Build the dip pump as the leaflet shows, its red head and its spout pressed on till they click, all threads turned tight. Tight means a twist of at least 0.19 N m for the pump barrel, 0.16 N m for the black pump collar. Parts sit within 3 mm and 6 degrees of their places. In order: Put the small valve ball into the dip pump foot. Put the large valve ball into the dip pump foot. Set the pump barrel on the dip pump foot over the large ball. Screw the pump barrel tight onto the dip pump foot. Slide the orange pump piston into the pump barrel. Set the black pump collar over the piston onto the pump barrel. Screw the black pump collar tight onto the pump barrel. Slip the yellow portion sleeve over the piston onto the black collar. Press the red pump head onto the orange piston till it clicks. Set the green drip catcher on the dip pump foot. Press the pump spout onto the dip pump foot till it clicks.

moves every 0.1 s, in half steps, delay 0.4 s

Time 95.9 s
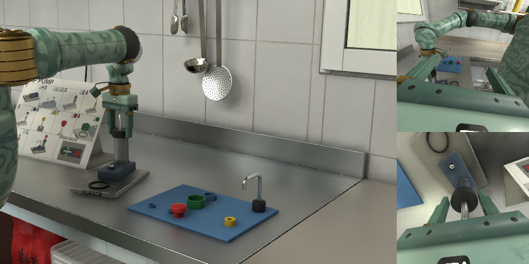C514 R448605649501600501423500564063e456530579 L384553645578507437437512423110e278568650

R503498497500544500500
R503498497500572500500
R503498497498594499492
R503498497498602499500e502510496
R504498495498604499500
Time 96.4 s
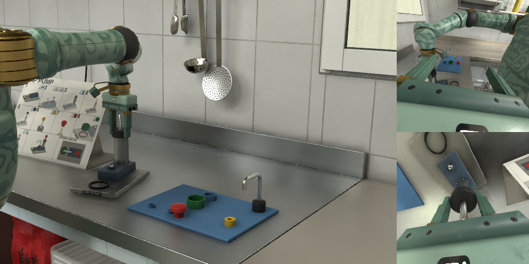C514 R448605649501600501428500569053e456531580 L384553646578507437437512423110e278568650

R504498495498604499500
R505498493498604499500
R503498493498606499500
R504498491498606499500
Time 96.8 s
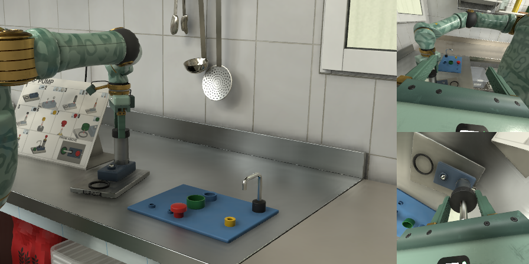C514 R448605649500600501482499598053e456532579 L384553646578507437437512423110e278567650

R504498491497604501500
R502498490497604501500
R503498488497606501500
R501498487497606501500
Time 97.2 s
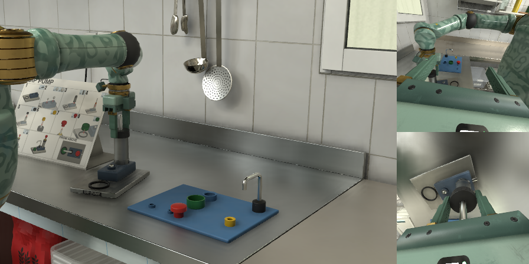C514 R448605650501600502556498583053e457533579 L384553646578507437437512423110e278567650

R501498487497604501500
R498498488497604503500
R497498488497606503500
R497498488499604502500
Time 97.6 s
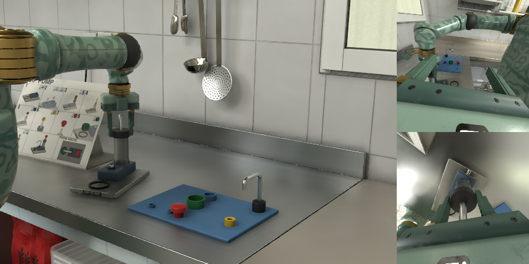C514 R448605650501600502598498521053e457535579 L384553646578507437437511423110e278567650

R496498489499604502500
R496498489498604504500e504518495
R493498491498604504500
R493496491499604502500
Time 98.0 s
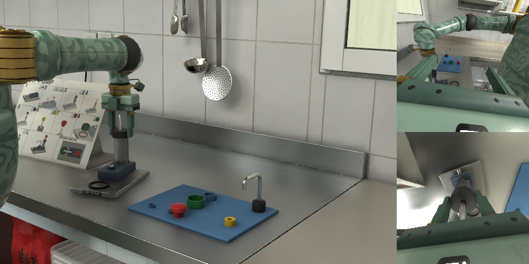C514 R449606650502600502584499446053e457536579 L384553646578507437437511423110e278567650

R494496493499594502500
R494496493499582502500
R498496495499568502500
R498498495499556502500
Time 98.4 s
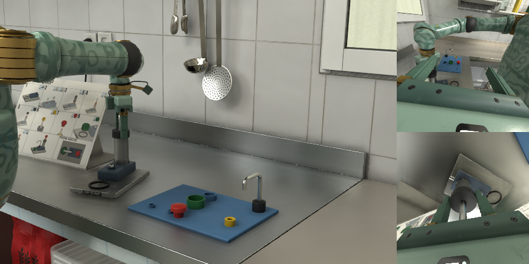C514 R449606650502600501523501403053e457539578 L384553646578507437437511423110e278567650

R501498494500544500500
R501498494498530499500
R501498494500518500500
hold
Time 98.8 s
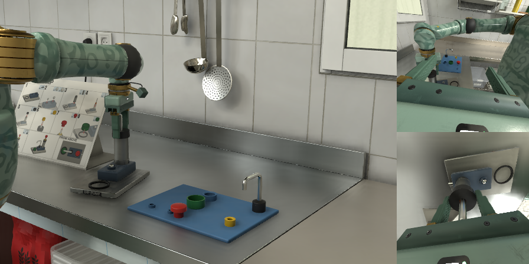C514 R448606649501600501466501406054e457541578 L384553646578507437437512423110e278567650

hold
R499498497500500500500
hold
hold
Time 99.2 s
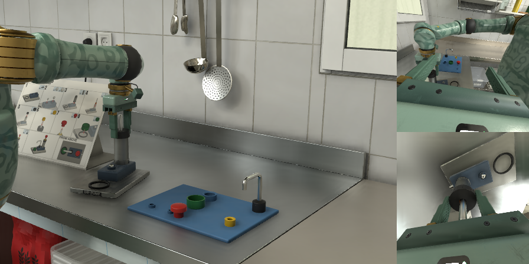C514 R449606649501600501446502416053e457541578 L384553646578507437437512423110e278567650

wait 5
R499498497500500500512
hold
hold
R500490500
R501478498498500499500
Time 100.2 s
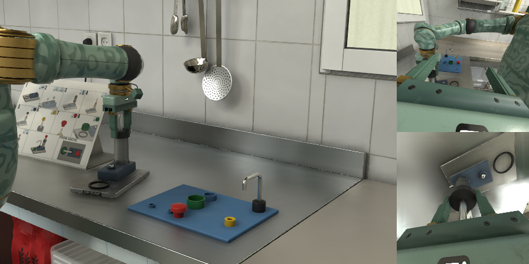C514 R449606649501600501446502416053e457541578 L384553645578507437437512423110e278567650

R508470492498498499500
R518466484499494497500
R542476468498490495500
R566494452496484494500
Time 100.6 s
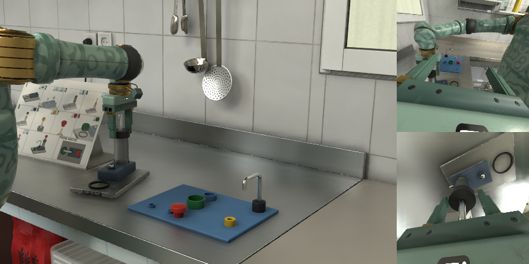C514 R448605649501600501446502416065e457541578 L384553645578507437437512423110e278567650

R581510439496480494500
R583518433496480494500
R581522433495480491500
R577522433495480491500
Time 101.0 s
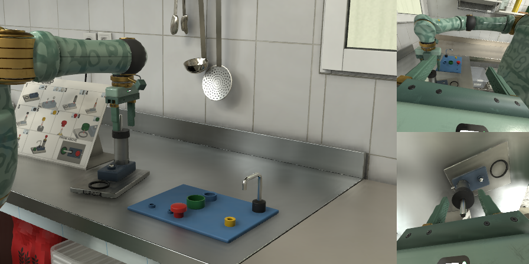C514 R453599646503600500449502414065e461536575 L384553645578507437437512423110e278567650

R574522429497480492500
R574524425497480492500
R573524422498478490500
R569524421498478490500
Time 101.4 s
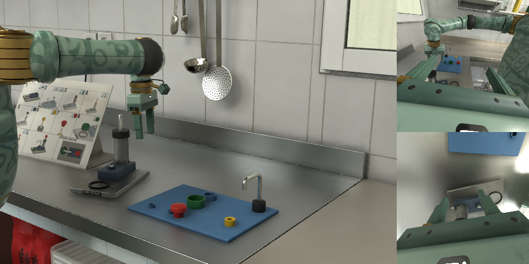C514 R471602632509600498463501407065e472536562 L384553645578507437437512423110e278567650

R568524418498480490500
R564522417499480491500
R561522413499478491500
R559524412499478491500
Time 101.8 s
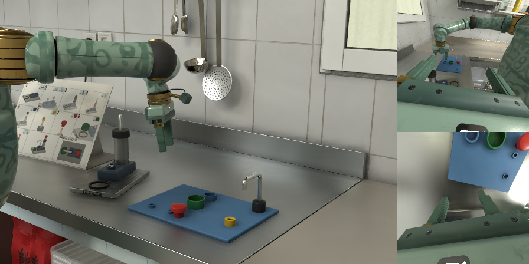C514 R487607616515599498478501402065e480536547 L384553645578507437437512423110e278567650

R556524411499480491500
R552522409499480491500
R548522408499480491500
R547524407502480490500
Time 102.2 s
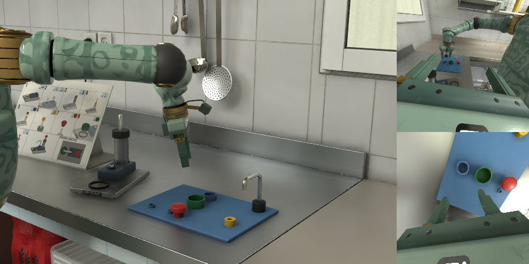C514 R501613597522597500495501400065e485537529 L384553645578507437437512423110e278567650

R542526407502480490500
R539524410501480492500
R529524421501484494500
R523524436502490496500
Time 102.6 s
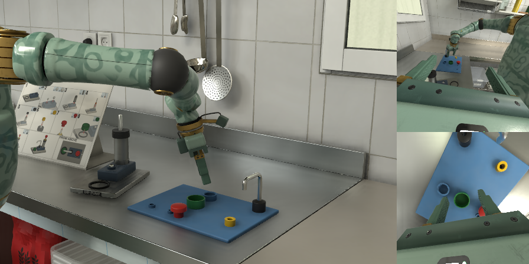C514 R512618577529596503511500401065e486538510 L384553645578507437437512423110e278567650

R515520454502494496500
R509514469
R504508485
hold
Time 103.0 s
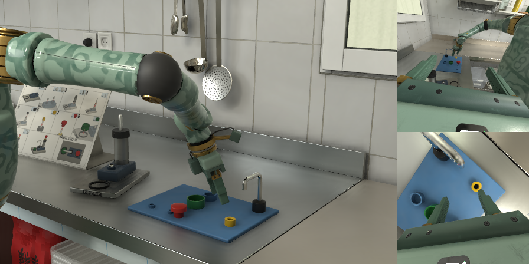C514 R520624558534594508525500403065e482538493 L384553645578507437437512423110e278567650

hold
hold
hold
R504510502500500500475
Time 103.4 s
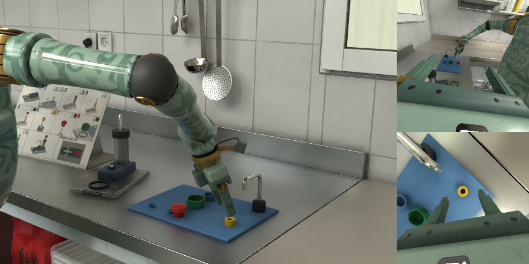C514 R523627551535593510528500404065e480538488 L384553645578507437437512423110e278567650

R507522505
R511534505
R513538506
R510528502
R506516502e504500515
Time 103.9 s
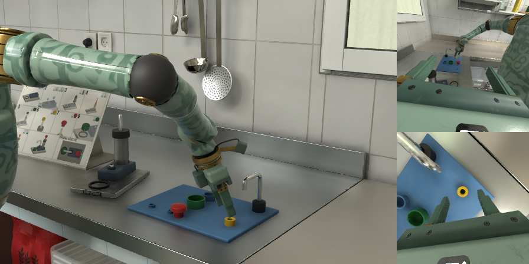C514 R523628551535593510528500404047e481539489 L384553645578507437437512423110e278567650

R502506501
R500500500
hold
hold
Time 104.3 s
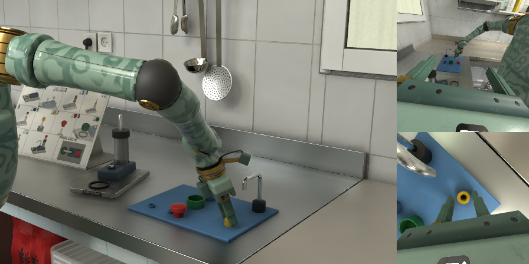C514 R526635552535593510528500404040e482542494 L384553645578507437437512423110e278567650

R500500500500500500482
hold
hold
hold
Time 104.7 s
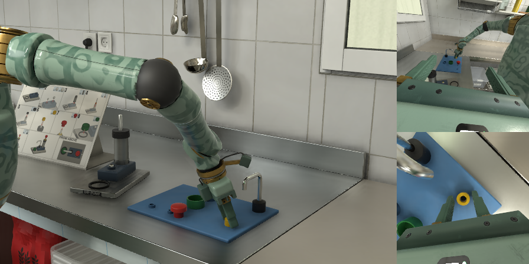C514 R526636552535593510528500404040e482541495 L384553645578507437437512423110e278567650

R498496499
R494486499500498500500
R488474502500496500500
R473460517500492500500
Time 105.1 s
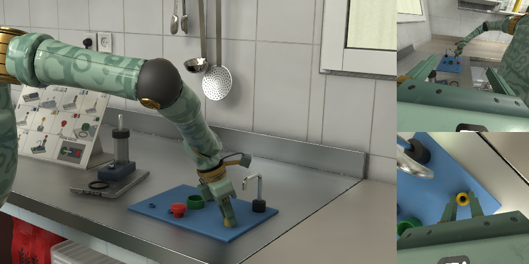C514 R526636552535593510528500404026e482541495 L384553645578507437437512423110e278567650

R458448536500486500500
R448448556500482500500
R443454567500482500500
R438458574500480500500
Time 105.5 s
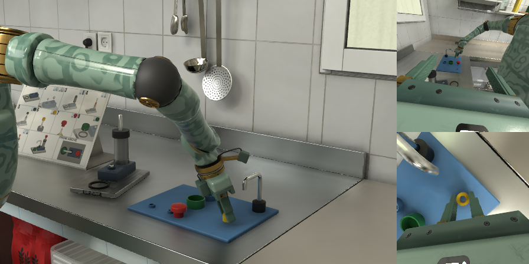C514 R524632552535593511530500404026e482540493 L384553645578507437437512423110e278567650

R438456578500478500500
R439458576500480500500
R439460576500480500500e513488551
R437460575500480500500e512486559
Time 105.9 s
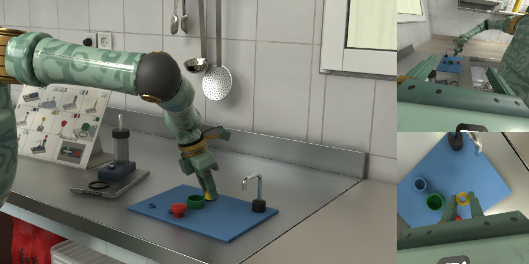C514 R511621567533593516544500410026e483538495 L384553645578507437437512423110e278567650

R436458577499480502500e510488559
R438458578499478502500e507486564
R440460574500478500500e504484567
R439458576502480501500e501480570
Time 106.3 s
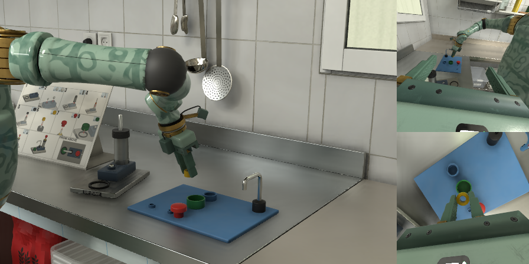C514 R499613582531593520555499417026e485536503 L384553645578507437437512423110e278567650

R436458577502480501500e496480575
R437458575500480500500e492484575
R440458574500480500500
R438460574500478500500
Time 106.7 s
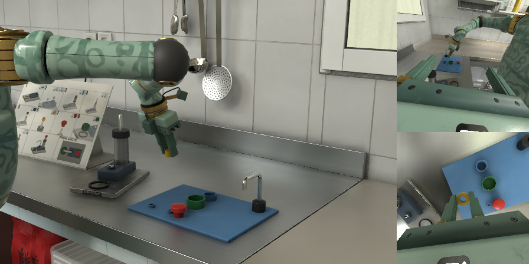C514 R486604599527593524568499426026e486533517 L384553645578507437437512423110e278567650

R437460575503478499500
R439460576502480501500
R440460574500480500500
R438464574500480500500
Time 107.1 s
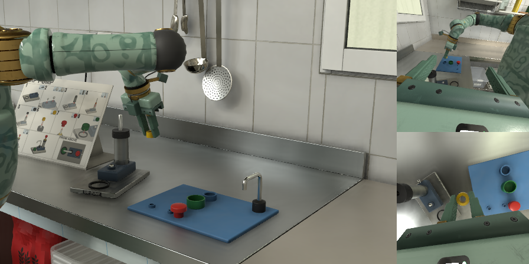C514 R472595616523593528578499438026e485529533 L384553645578507437437512423110e278567650

R439472572502482501500
R448484560502486501500
R462496547
R474504530502496501500
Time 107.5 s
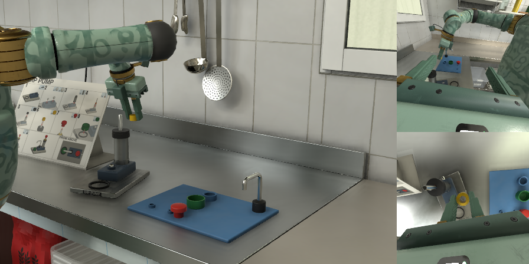C514 R459586633519593531587499451026e479526549 L384553645578507437437512423110e278567650

R483508519
hold
R497502501
hold
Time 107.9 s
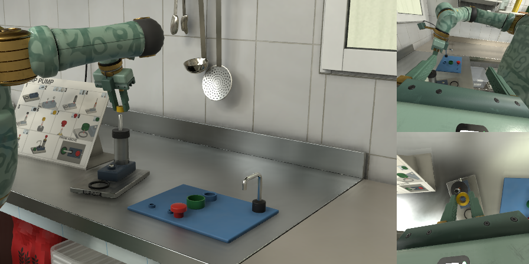C514 R449584646516593533591500458026e472524562 L384553645578507437437512423110e278567650

hold
R504504511
R507508520
R504512515
R500518504
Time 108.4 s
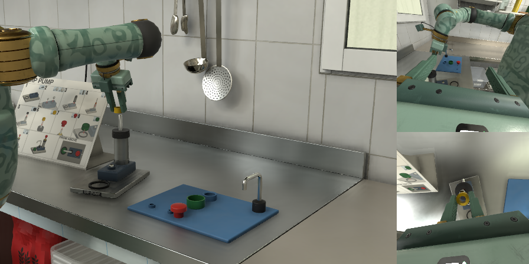C514 R448585647515593534591500459026e470525565 L384553645578507437437512423110e278567650

R498528499501500498500
R499538497
R500542500
R500540500
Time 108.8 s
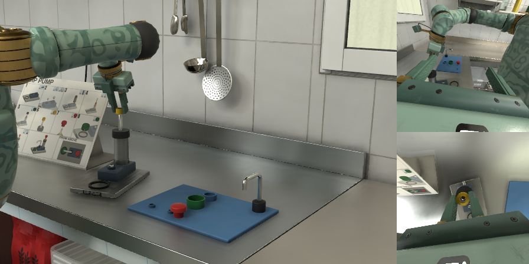C514 R448587650515593533591500459026e469527567 L384553645578507437437512423110e278567650

R500528500
R501516498
R499508497
hold
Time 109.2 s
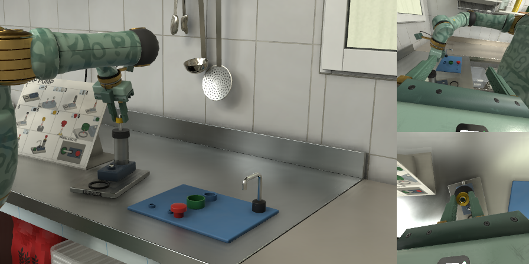C514 R448596650516593534591499459026e468532567 L384553645578507437437512423110e278567650

hold
hold
R500498500500500500528
hold
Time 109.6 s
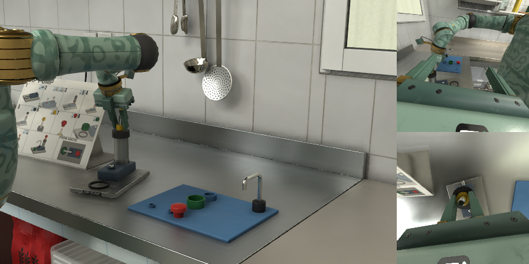C514 R449599650516593534591499459026e468534567 L384553645578507437437512423110e278567650

hold
hold
R497492497500502500500
R495480491500504500500
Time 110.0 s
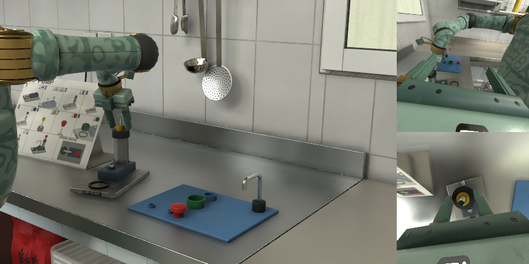C514 R449599650516593534591499459054e468534567 L384553645578507437437512423110e278567650

R496470474500510500500
R495466450497520501500
R498474428497528501500
R506490409498534499500
R515506400498538499500
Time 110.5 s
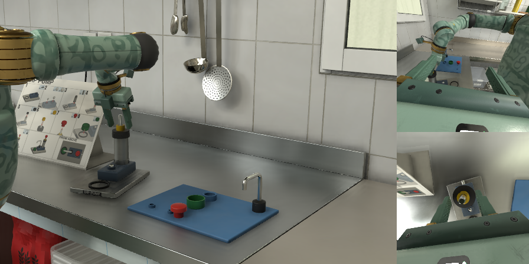C514 R448597650516593533591499458054e468533567 L384553645578507437437512423110e278567650

R521516400497540501500
R527524403497538501500e527502446
R532530405497538501500e526506444
R538532407499538502500
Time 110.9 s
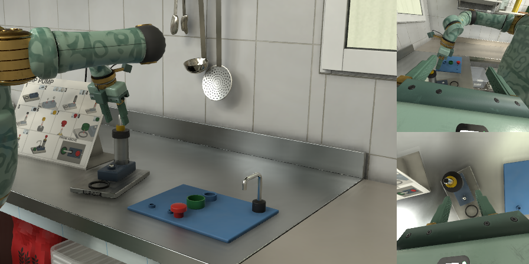C514 R448592635522593529581499441054e474528560 L384553645578507437437512423110e278567650

R543534410499538502500
R549532412497538501500
R552532415497538501500
R554532419497538501500
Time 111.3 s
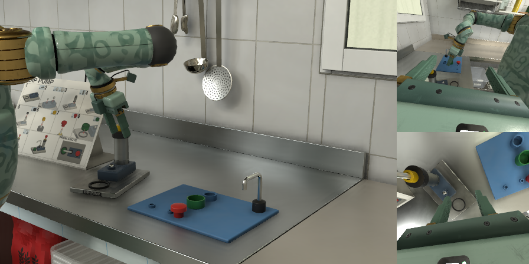C514 R453597615528594521561500421054e480529548 L384553645578507437437512423110e278567650

R557532422499538502500
R562532426499538502500
R563534429499538502500
R564536436500538500500e498506445
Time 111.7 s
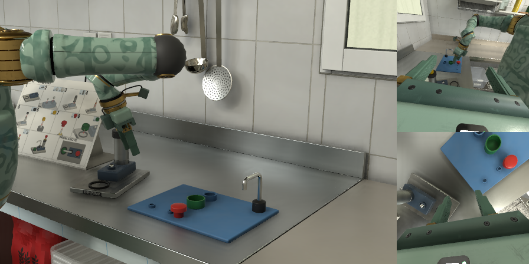C514 R463604596532594513536500407054e485533532 L384553645578507437437512423110e278567650

R564540443500536500500
R555542452499530502500
R544542462499522502500
R533536475500514500500
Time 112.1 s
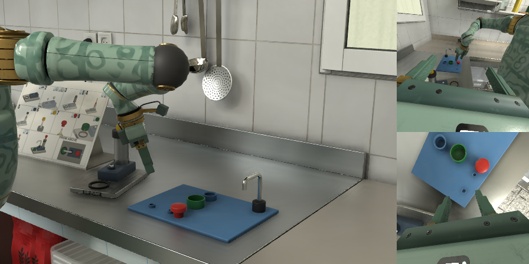C514 R476612579532595503508500400054e486537515 L384553645578507437437512423110e278567650

R517528486500508500500
R507518494
hold
hold
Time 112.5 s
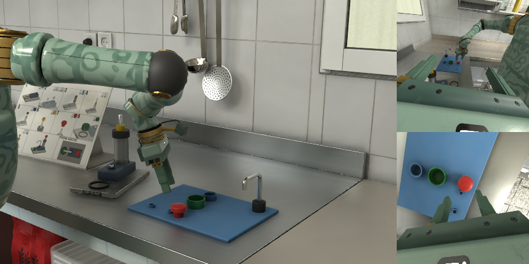C514 R489621568531595496485500401054e485539507 L384553645578507437437512423110e278567650

hold
R503508497
R508520497
R512530498
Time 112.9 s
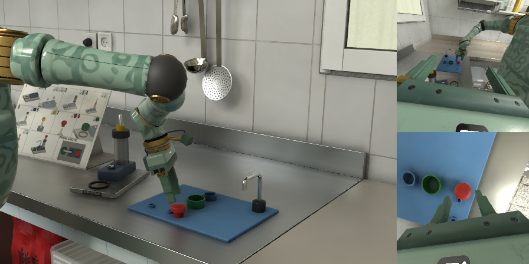C514 R491625566531595494482500402054e485540506 L384553645578507437437512423110e278567650

R512536498
R510530498
R505518498501500498500
R503508499
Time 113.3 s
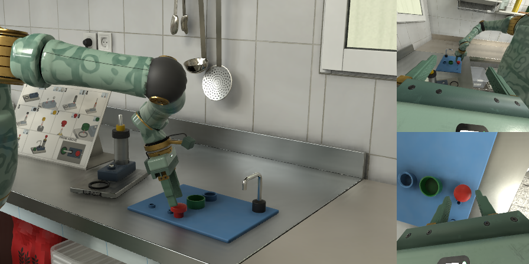C514 R492628566531595494482500402054e485541506 L384553645578507437437512423110e278567650

hold
hold
hold
R500498500500500500477
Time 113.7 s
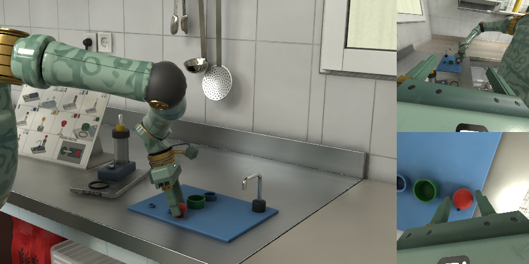C514 R494634565531595494482500402054e485544508 L384553645578507437437512423110e278567650

hold
hold
R498500499
R498492499500498500500
R499480502500496500500
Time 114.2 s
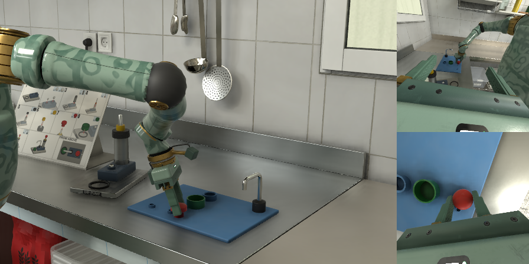C514 R494634566531595494482500402040e485544508 L384553645578507437437512423110e278567650

R492464514500488500500
R480446533500478500500
R469440552498470499500
R463442567498464499500e506476542
R457448575500462500500e505476554
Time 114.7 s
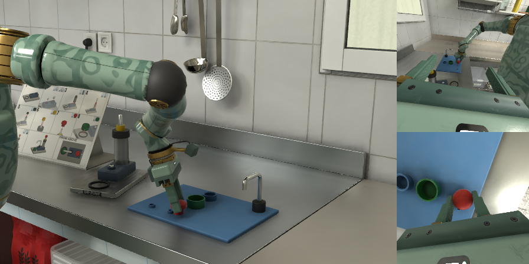C514 R494631566531595495484500401040e485543507 L384553645578507437437512423110e278567650

R454450576500462500500
R456452577500464500500
R455450579500464500500
R454452576502462501500
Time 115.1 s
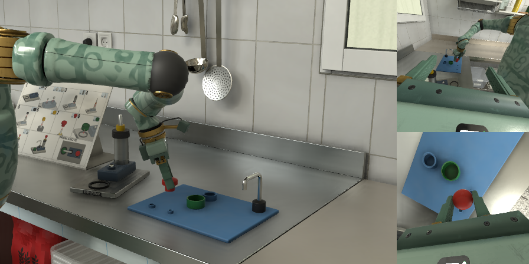C514 R487619578532595502508500400040e486539512 L384553645578507437437512423110e278567650

R456454572502464501500
R456454572500464500500
R454452576500464500500
R453450578500464500500
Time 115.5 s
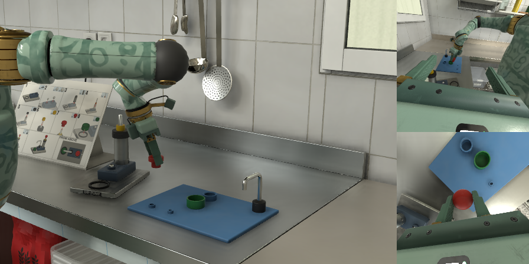C514 R477608596531595511536499407040e486534525 L384553645578507437437512423110e278567650

R454452576500462500500
R454452576502462501500e478474556
R452452575502464501500e473470558
R452454575502464501500
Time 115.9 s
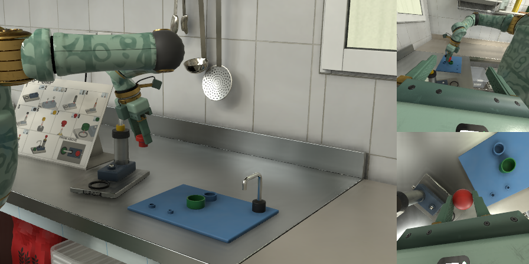C514 R468598612526595519560499420040e484530538 L384553645578507437437512423110e278567650

R452456577502464501500
R454470572500468500500
R460484563500476500500
R470496550502486501500
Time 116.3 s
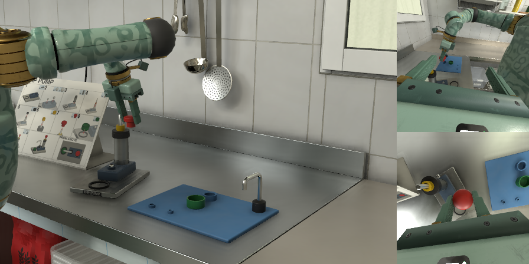C514 R458588629520595525579499439040e479524551 L384553645578507437437512423110e278568650

R483504530502494501500
R493506512
hold
hold
